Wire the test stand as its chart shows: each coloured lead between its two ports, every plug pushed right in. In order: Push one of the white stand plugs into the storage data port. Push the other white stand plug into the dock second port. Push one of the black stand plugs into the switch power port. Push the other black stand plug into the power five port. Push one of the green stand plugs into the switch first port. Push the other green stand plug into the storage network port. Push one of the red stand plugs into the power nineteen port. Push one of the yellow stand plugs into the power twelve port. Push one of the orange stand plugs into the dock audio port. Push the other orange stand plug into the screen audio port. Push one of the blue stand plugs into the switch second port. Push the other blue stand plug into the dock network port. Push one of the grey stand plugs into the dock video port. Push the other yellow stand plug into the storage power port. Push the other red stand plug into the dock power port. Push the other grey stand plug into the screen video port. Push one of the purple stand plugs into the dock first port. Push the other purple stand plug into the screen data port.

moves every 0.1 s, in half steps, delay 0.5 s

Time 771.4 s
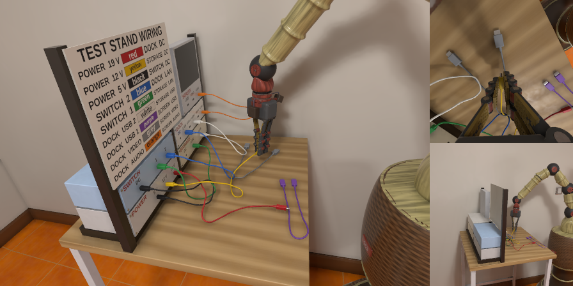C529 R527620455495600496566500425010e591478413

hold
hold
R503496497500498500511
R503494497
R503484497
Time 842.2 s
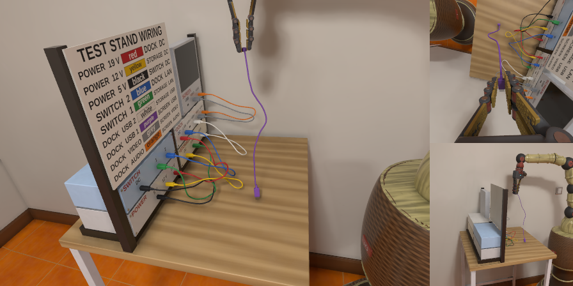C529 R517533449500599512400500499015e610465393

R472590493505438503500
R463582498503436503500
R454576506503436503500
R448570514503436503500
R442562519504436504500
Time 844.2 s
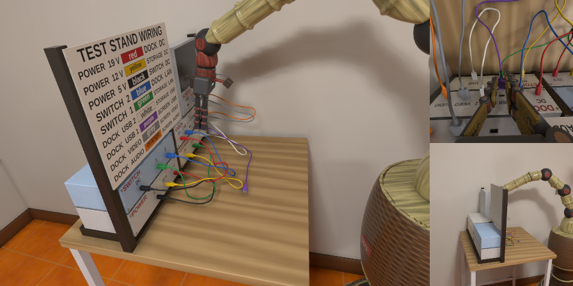C529 R478597470481598505473500404015e575489416

R496496501500498500500
R491496502
R490498501501498499500
R490496501
R493494501
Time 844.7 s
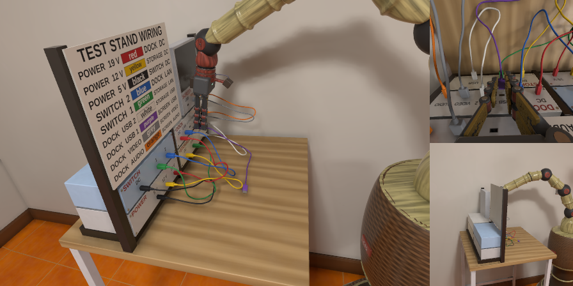C529 R478597470481598505473500404015e575489416

R494494500
R494496500
R492496500
R490496501
R487496504
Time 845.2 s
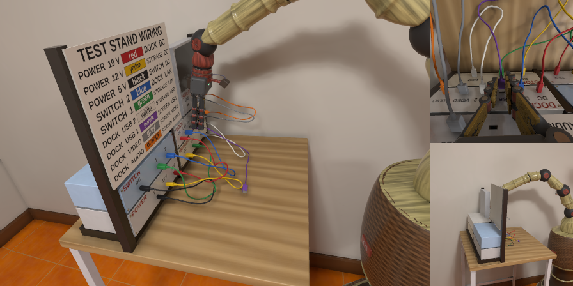C529 R476597471482598505474501403015e573491417

R484494503
R484494503
R483494505
R487494504
R484494503
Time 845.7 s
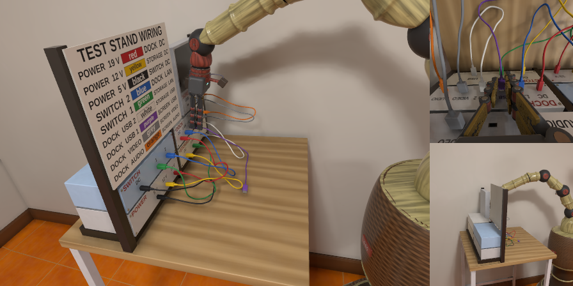C529 R475597471483598505474500403015e571492417

R481494503
R480494505
R478494506
R476494506
R500498500500500500500
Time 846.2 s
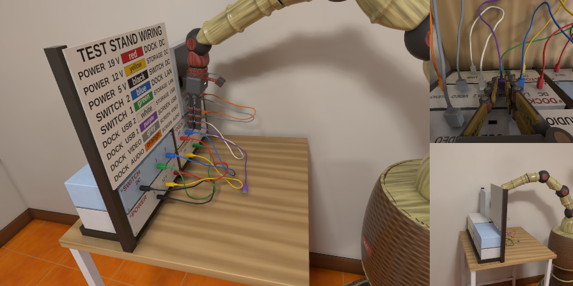C529 R473597471484599505474500403015e570494418

hold
hold
hold
hold
hold
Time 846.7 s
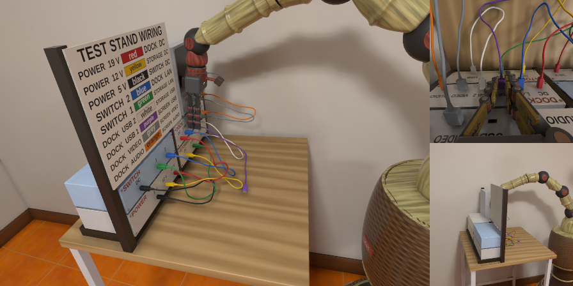C529 R473597471485599504474500403015e568495419

hold
R501496499
hold
hold
R501496499500500500510
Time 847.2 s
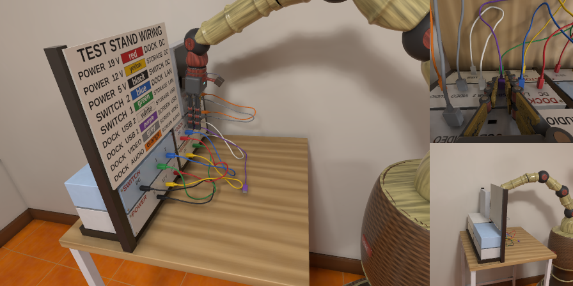C529 R473597471485599505475501403015e569494418

hold
hold
hold
hold
hold
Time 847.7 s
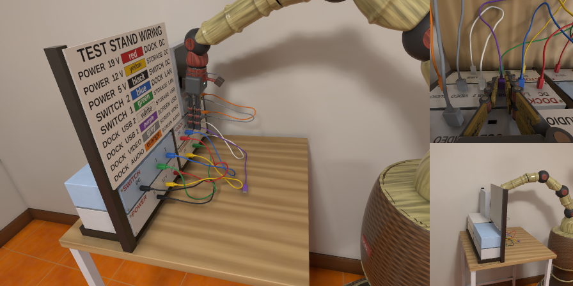C529 R473597471485599504475500403015e570493418

R504494496
R512478492
R525462486
R546458464
R564468443500496500500
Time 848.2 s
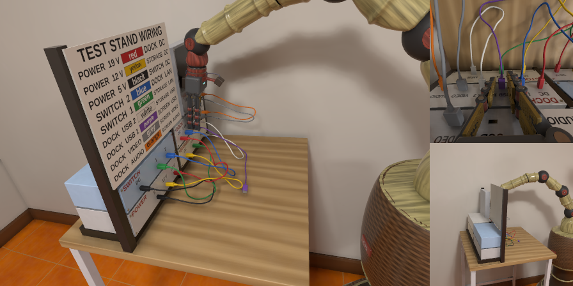C529 R473597472485599504474500403025e570494418

R577480421500474497500
R582492411499446496500
R576506411500428494500
R566516414499420493500
R551530417499418493500
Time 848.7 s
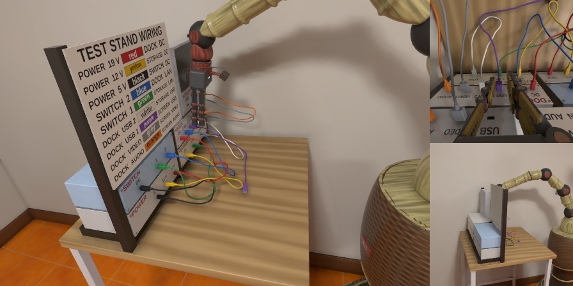C529 R481590465484599504475500403025e578485412

R541540420502418493500
R533550423503416495500
R528554424503418495500
R527556422502420496500
R527558422502424496500
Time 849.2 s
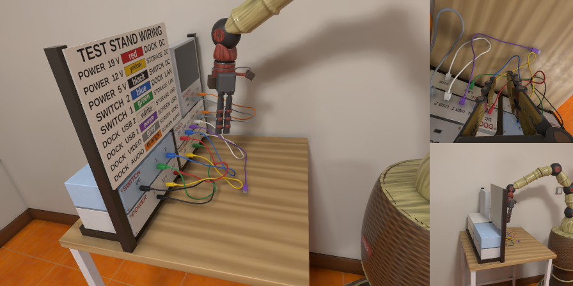C529 R498592445487599497528501404025e590477404

R525558426503432497500
R524558433504442499500
R518554449503460500500
R515550465500476500500
R508542482
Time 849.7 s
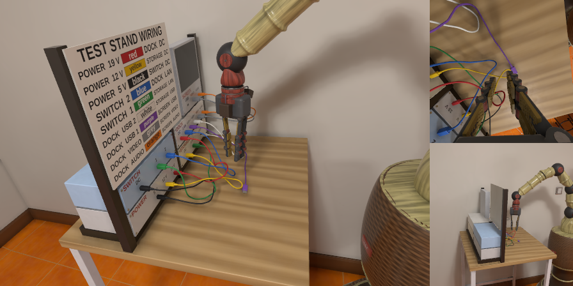C529 R506608423497600494588500453025e589478397

R505532493
R501514501
hold
R503496500
hold
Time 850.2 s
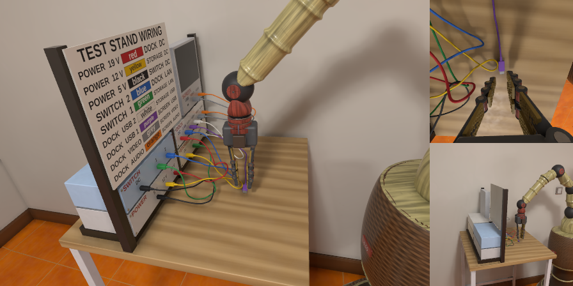C529 R510622411500600495599499484025e584481394

R501498499
R500502500500498500500
R501506501
R501510501
R501510501
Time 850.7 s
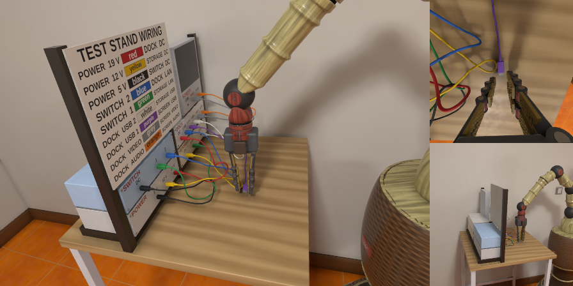C529 R510624411499600495599500484025e583482394

R503508500
R503508500501500501500
R503506500
R503504500
R500502500
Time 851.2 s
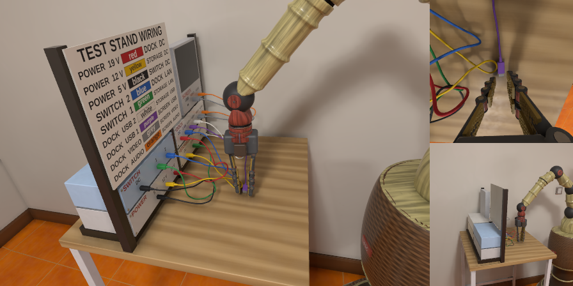C529 R510627411500600495599499484025e582483395

R500504500
R500504500
R503504500
R503496500
hold
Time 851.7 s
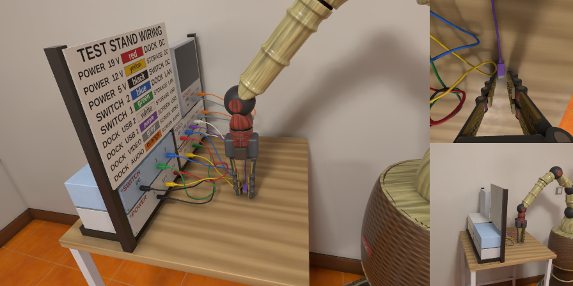C529 R510629411499600495599500484025e581484395

hold
hold
hold
hold
R504496510
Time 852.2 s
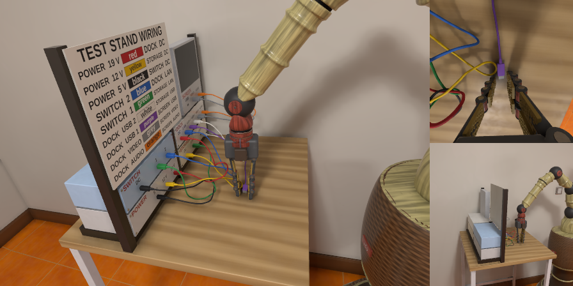C529 R510629411499600495599500485025e580484395

R505496520
R506496524
R504496523
R506496522
R506496522499500501500
R506496519493500501500
R503496516489500502500
